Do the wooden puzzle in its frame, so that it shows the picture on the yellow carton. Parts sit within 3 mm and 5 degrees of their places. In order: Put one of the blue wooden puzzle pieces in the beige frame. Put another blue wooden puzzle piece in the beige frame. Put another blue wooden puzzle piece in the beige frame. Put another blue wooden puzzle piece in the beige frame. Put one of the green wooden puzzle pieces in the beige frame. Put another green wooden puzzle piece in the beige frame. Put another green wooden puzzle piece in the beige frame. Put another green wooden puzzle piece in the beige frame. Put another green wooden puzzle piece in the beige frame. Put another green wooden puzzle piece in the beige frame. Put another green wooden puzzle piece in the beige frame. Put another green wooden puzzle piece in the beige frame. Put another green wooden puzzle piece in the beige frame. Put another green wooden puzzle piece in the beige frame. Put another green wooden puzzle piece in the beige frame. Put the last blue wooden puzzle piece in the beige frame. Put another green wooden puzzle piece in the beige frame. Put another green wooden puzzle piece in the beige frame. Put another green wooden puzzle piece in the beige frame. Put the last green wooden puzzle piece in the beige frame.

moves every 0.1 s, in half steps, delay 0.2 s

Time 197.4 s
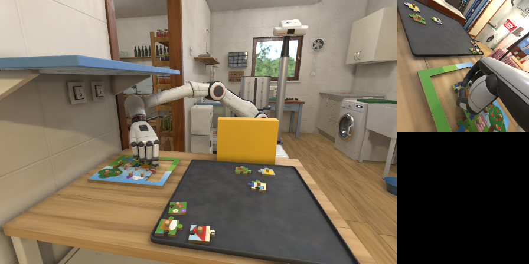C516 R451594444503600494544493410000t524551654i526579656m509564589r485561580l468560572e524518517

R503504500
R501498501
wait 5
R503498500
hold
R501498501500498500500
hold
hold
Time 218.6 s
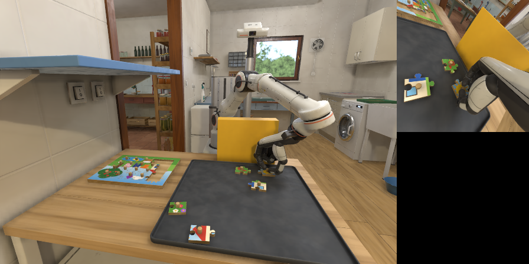C516 R571595429497600504451495587001t524550655i525582657m509562605r486557594l470555585e562506495

Rt500502498i500498498r500500499l500500499
R499498501t501505497i501495497m500500496r500500496l500501497
Rt501507496i501494496l501501496
R499494501t501506497m500500495r500500496l501501496
R499474501t501507497i501494497m500500495r500500496l501501496
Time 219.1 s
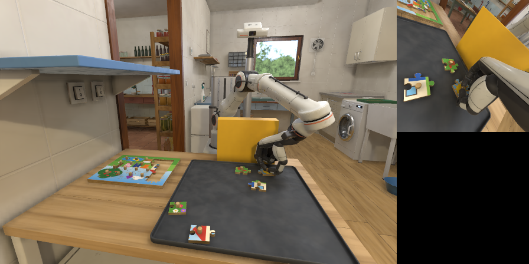C516 R571595429497600504451495587000t524551654i526579656m509562602r486557591l470556582e562506495

R491454503t501507498r500500496
R459450500m500500496r500501496l500501497
R424462497501502499500m500500496r500501496l500501497
R400476495
R394488495500502500500m500500496r500501496l500501497
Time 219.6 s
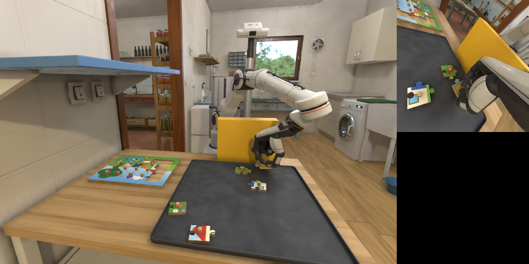C516 R565586428497600504451495587000t524552654i526579656m510562595r486558585l470558577e560503497

R390492493
R393494493m500501497r499501497l500501498
R391496495500502503500
R391496495m500502498r499502499
R391496495
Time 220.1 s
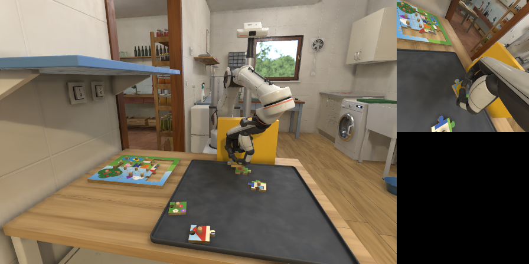C516 R536583425499600504452496588000t524552654i526579656m510563590r486559580l469559573e548500497

R391496495500502500500
R393498493
R390500493500502503500
R391502495
R393502493
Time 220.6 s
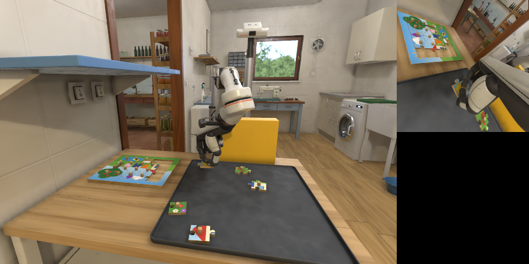C516 R507583423499600505454495589000t524552654i526579656m510564589r485560580l469559573e537502495

R393502493499502501500
R394504492
R394504492
R396506493500502503500
R411510495
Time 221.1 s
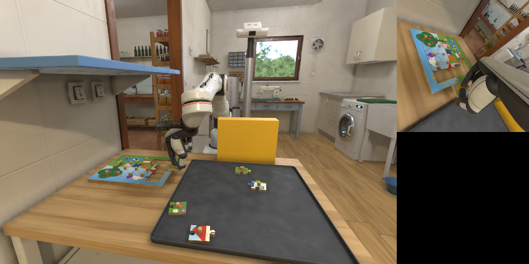C516 R477584420500600505455495589000t524552654i526579656m510564589r485560580l469559573e524509490

R435514495
R466518496497500503500
R487524498
R499522499
R501516499
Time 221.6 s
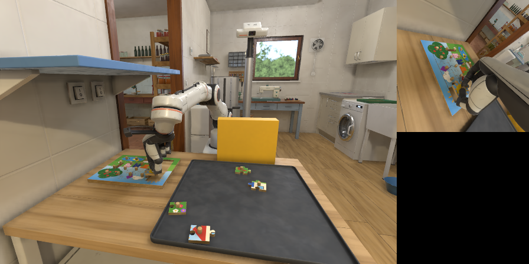C516 R459588419499600505456495590000t524552654i526579656m510564589r485560580l469559573e514520485

R503508500
hold
hold
hold
hold
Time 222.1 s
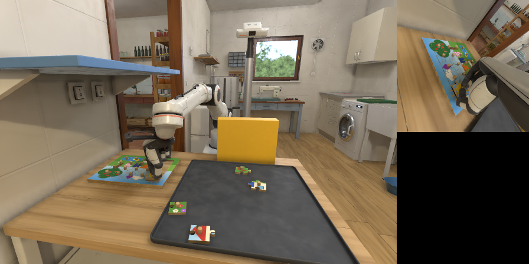C516 R459592419498600505456495590000t524552654i526579656m510564589r485560580l469559573e514521485

hold
R503498503
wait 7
R501500501500504500500
R501504501
R500506503
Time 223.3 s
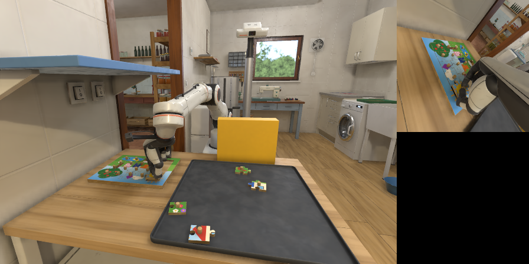C516 R459592419498600505456495590000t524552654i526579656m510564589r485560580l469559573e515520485

R500506503
R500506503
R501508501
R501506501
R501506501
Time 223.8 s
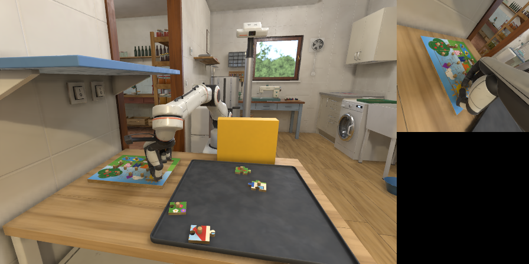C516 R459594419498600505458495590000t524552654i526579656m510564589r485560580l469559573e514521485

R499504501
R499502501
R500498503
hold
hold
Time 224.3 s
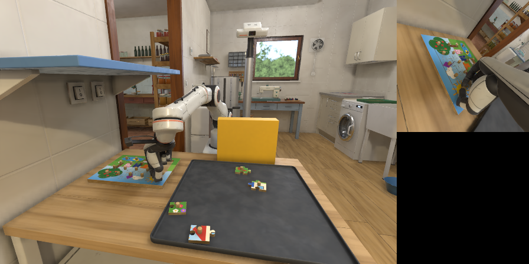C516 R459595419498600505458495591000t524552654i526579656m510564589r485560580l469559573e514522485

hold
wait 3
R500498500
hold
hold
hold
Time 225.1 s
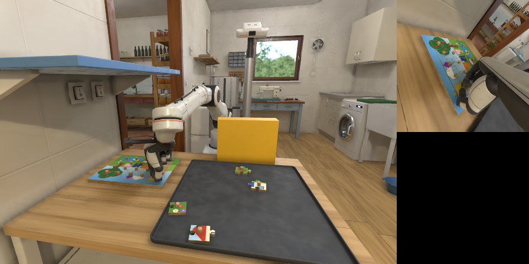C516 R459595418498600505458495591000t524552654i526579656m510564589r485560580l469559573e514522485

Rt501503499i501497499
Rt500501500i500499500
R501496501t500499500i500501500
Rt500498500i500502500
R500496503t500498499i500502499
R500492503t500497499i499503499
R500476503t500494500i499507500m500498506r500499502l501498503
R503462497500498500500t500496501m500497510r500497509l500498504
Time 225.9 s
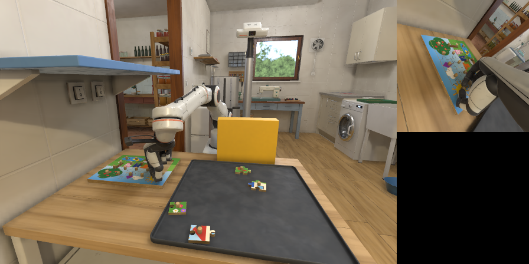C516 R459594418498600505458495590003t524549654i526582656m510564589r485560580l469559573e514522485

R515454478500480500500m499497511l501497508
R527460456500460500500m499500509r500499504l500499505
R535470443500450500500m500501506r500500503l500500504
R535486440500448500500m500500503r500500503l501500502
R535492438499446501500m500500502l501500502
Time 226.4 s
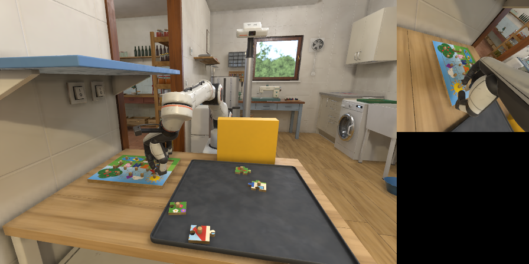C516 R463585412498600505440495580009t524545655i525589656m509561602r486557588l469556580e518520484

R536494436497444503500r500500503l501500502
R536494436496444501500m500501501r500500503
R538496435497444500500l501499502
R535496438497446500500
R535498438497444500500
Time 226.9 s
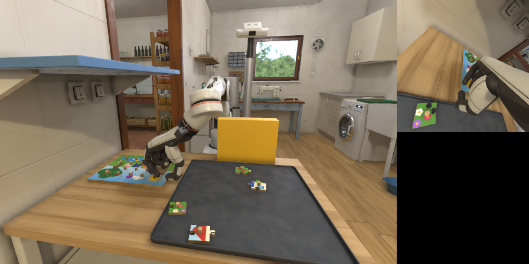C516 R473583394496600504409495540009t524545655i525589656m509562605r486557593l470556584e526515485

R536496436496444501500
R536498436494444500500
R535500435496444498500
R533500436496446498500
R535504438494444500500
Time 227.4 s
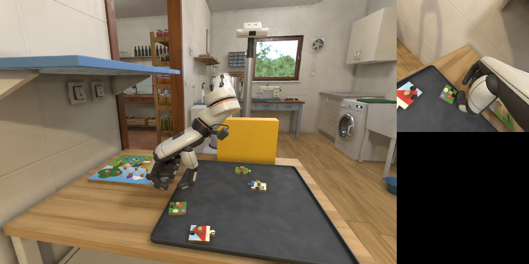C516 R483583377495600501401495489009t524545655i525589656m509562605r486557594l470555585e531511487

R535504438494444500500
R535504438496444498500
R532506437496446498500
R526508446496454498500
R520512460496464498500
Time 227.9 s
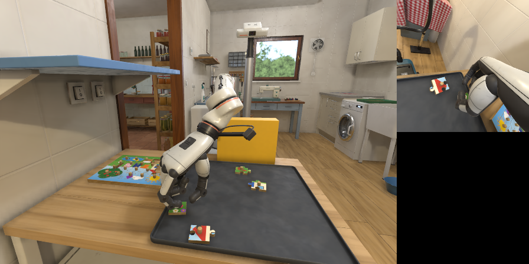C516 R493584359496600499420496441009t524545655i525589656m509562605r486557594l470555585e532512487

R512520478496480498500
R505524490496492498500
R501516499
hold
hold
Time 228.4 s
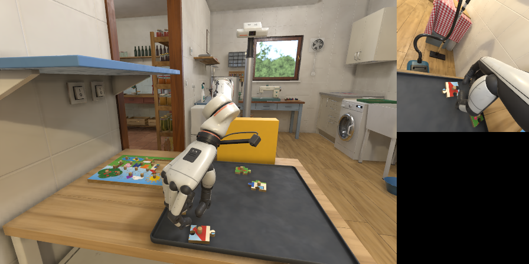C516 R497589351496600497435496424009t524545655i525589656m509562605r486557594l470555585e531516484

hold
R499500501
hold
hold
hold
R509510495t500505500i500495500
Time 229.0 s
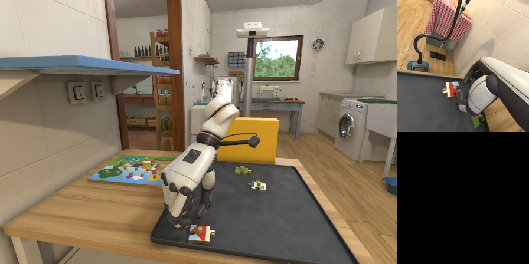C516 R497590351497600496435495424009t524545655i525589656m509562605r486557594l470555585e531515484

R517524486
R520528487i500495500
R513518491t500503500i500495500
R506504497i500495500
Rt500503500i500495500
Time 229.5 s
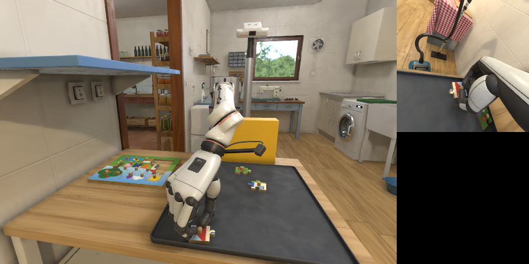C516 R500595349497600497435495424002t524549655i525584657m509562605r486557594l470555585e532519482

R500498503t500499500i500499500
Rt501502498i501498498m500500499r500500499l500500499
Rt501505497i501495497m500500496r500500496l500500496
Rt501507497i501493497m500500495l501501496
Ri501494497m500500495r500500496l501501496
Rt501507497i501494497m500500496r500500496l501501496
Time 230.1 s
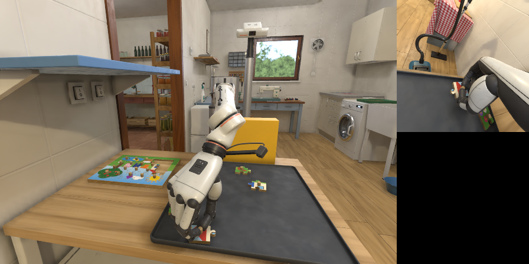C516 R501595348497600496435495424000t525551654i526580656m509562603r486557592l470555583e532519482

Rm500500496r500501496
R499496501m500500496r500501496l500501497
Rm500500496r500501496l500501497
R497498503m500500496r500501496l500501497
Ri501493497m500500496r500501496l500501497
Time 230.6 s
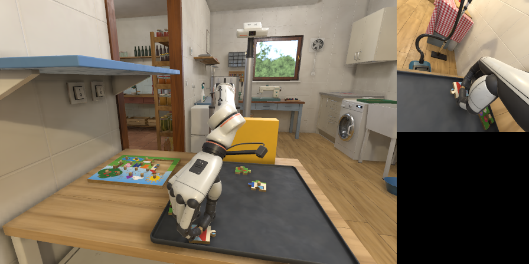C516 R500595348497600496435495424000t525552654i526579656m509562596r486558586l470557577e532520482

hold
R501486501m500501497r499502498l500501498
R500466503
R498450518500492500500
R496446545500478500500m500501500r500502499
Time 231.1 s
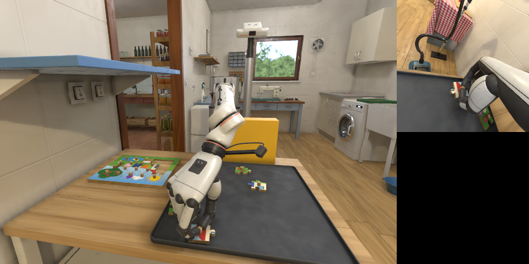C516 R500594348497600496435495424000t525552654i526579656m509562590r486559581l469559573e532519482

R496454569499468499500
R494472585499462499500
R494490590501460499500
R494498588501460499500
R495500586501460499500
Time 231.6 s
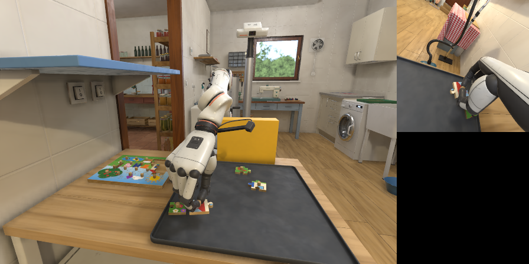C516 R499583361497600495453494412000t525552654i526579656m509564589r486561579l469559572e530501497

R496506581500462497500
R496512578502464496500
R495520568503468497500
R497532549501476499500
R499544528501488499500
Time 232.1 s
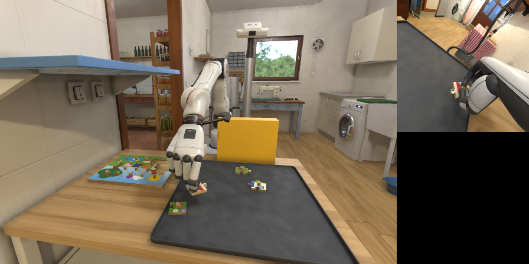C516 R498584383499600494487494401000t525552654i526579656m509564589r486561579l469559572e527489514

R498542513503496497500
R500530506
hold
R501500501
hold
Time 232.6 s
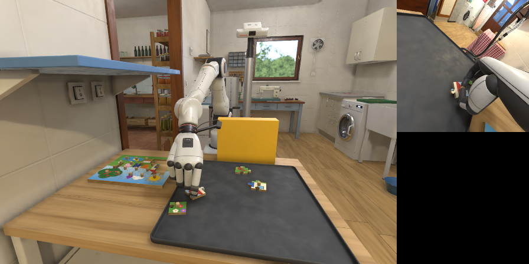C516 R497594390500600495498495400000t525552654i526579656m509564589r486561579l469559572e525488515

hold
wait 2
R500502503
R500506503500502500500
hold
R500500500
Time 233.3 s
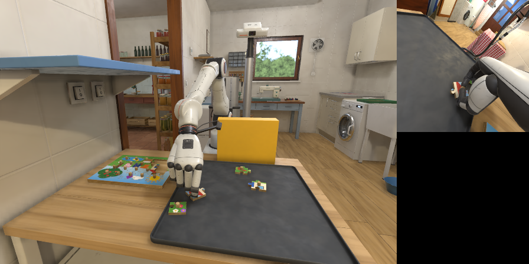C516 R497594390500600496498496400000t525552654i526579656m509564589r486561579l469559572e525489515

hold
hold
hold
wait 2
R501500501
hold
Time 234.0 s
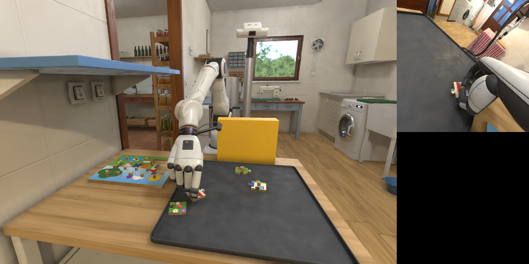C516 R497595390500600496497496400000t525552654i526579656m509564589r486561579l469559572e525489515

hold
Rt500506498i501494497
R500498503t500503499i500497499
Rt500499500i500501500
R500496503
Rt500498500i500501500
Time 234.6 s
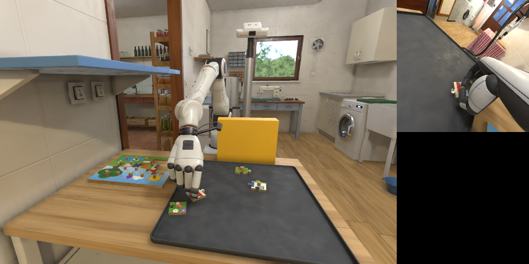C516 R497595390500600496497496400000t524551654i526579656m509564589r486561579l469559572e525489515

R500492500t500498500i500502500
R500478500t500496500i499504500
R500462503499502501500t500494500i499508500m500498507r500497504l501498505
R500460506499516501500t500496500m500499508r500498505l500498505
R501468507500530500500m500500508r500497509l501497508
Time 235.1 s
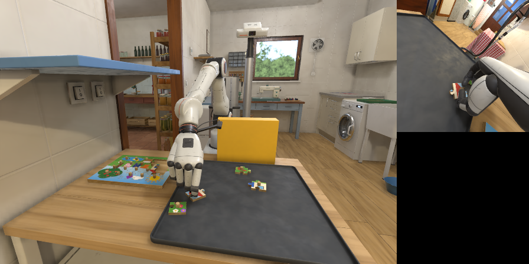C516 R497592390500600496497496400005t524547654i525584657m509564590r486561580l469559572e525488515

R501476507501534499500m499500508r500499506l500499505
R501482504500536500500m499499507r500500505l500500504
R501488504501536501500m500500503r500500503l501500502
R501490504501536501500m500500503r500500503l501499503
R500492506500540503500r500500503l501500502
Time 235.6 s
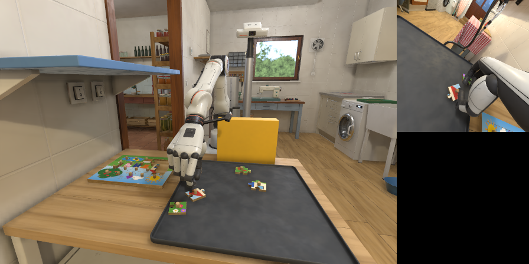C516 R498585391500600495469495405010t524544654i525590657m509562603r486558590l469556581e530485520

R501492507500542503500r500499502l501500502
R500492508501546501500
R498492507501550501500r500499501
R501498507501554501500
R501502507501554501500
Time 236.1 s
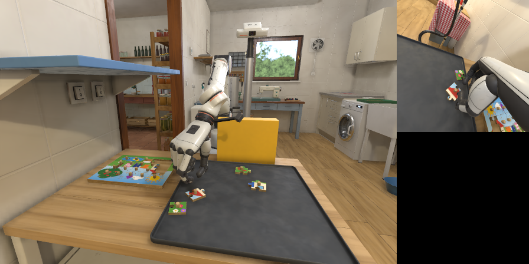C516 R498583393498600496435496424010t524544654i525590657m509562605r486557593l470556584e534485520

R501504507501554501500
R501506507501554501500
R503508509503554503500
R500510508504552502500
R501512507503546500500
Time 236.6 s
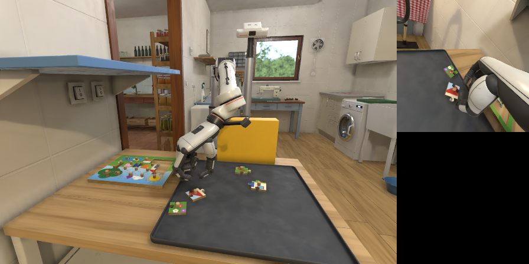C516 R498584394496600497406495466010t524544654i525590657m509562605r486557594l470556585e537489512

R500512506501538499500
R501516504501524501500
R500520503501512501500
R500518503
hold
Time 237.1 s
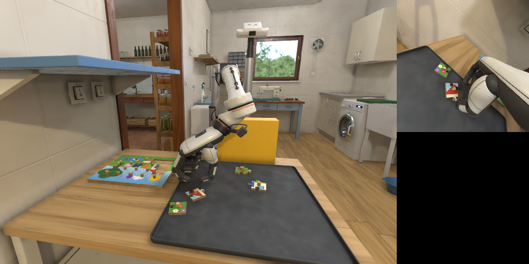C516 R498588396495600500400495500010t524544654i525590657m509562605r486557594l470556585e538496502

hold
hold
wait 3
R499512490t500505501i500495500
R499524479
R501526480t500504500i501495500
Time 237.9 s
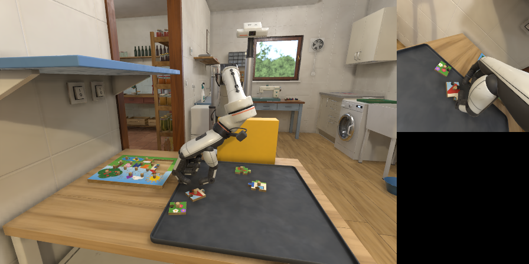C516 R498589396495600500400495500010t524544654i525590657m509562605r486557594l470556585e538497500

R501516486t500503500i501494500
R500506494
Rt500503500i500494500
R499498501t500503500i500494500
Rt500500499i500498499
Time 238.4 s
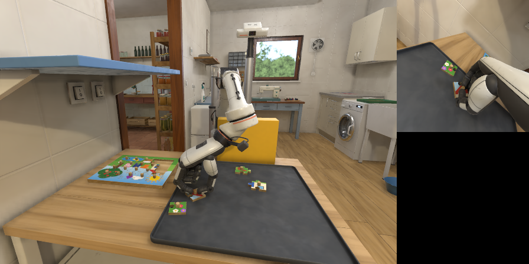C516 R498595391495600500400495500000t524550655i526582657m509562605r486557594l470556585e538501495

Rt501503498i501497497m500500498r500501498l500500498
Rt501506496i501494495m500500495r500500496l500500496
R500494503r500500496l501500496
R500478503t501507497i501493497m500500495r500500496l501501496
R498458504m500500496r500500496l501501496
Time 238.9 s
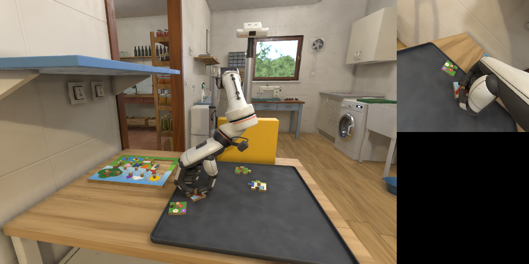C516 R498595391495600500400495500000t525551654i526579656m509562603r486557592l470556583e538501495

R490438512500494500500m500500496r500500496
R479428525501486499500m500500496r500501496l500501497
R466428537501480499500m500500496r500501496l500501497
R457434548500474500500m500500496r499501496l500501497
R453442552500470500500m500501496r499501497l500501497
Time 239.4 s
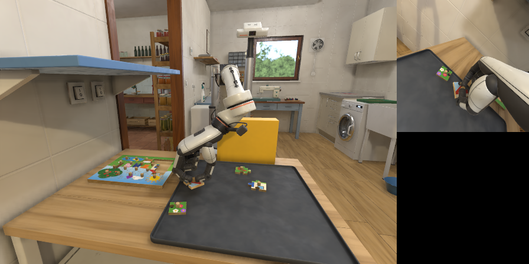C516 R496583394495600500400495495000t525551654i526579656m509562596r486557585l470557577e538496501

R451446556500470500500
R457460548500474500500m500502498r500502498l500501498
R466470540499480501500
R475480529499484501500
R482486522500488500500m500500499r499502499
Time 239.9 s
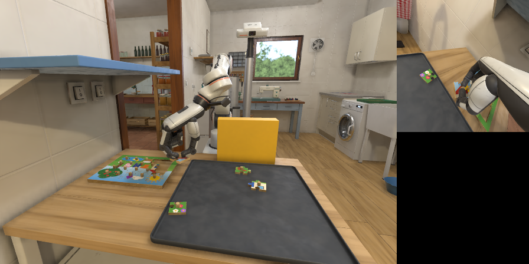C516 R484568406496600499405496469000t525551654i526579656m509563590r486559581l469559573e534484522

R490492512
hold
hold
R500502503
R500514503e501516501
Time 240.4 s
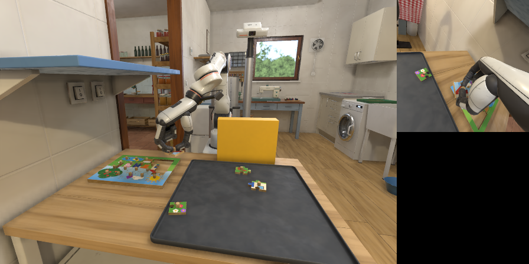C516 R479565411496600498408495460000t525551654i526579656m509564589r485561579l469559572e534481529

R500532503e501534501
R501544501e500542500
R500550500e499542499
R500546503e500542500
R500542503e501542501
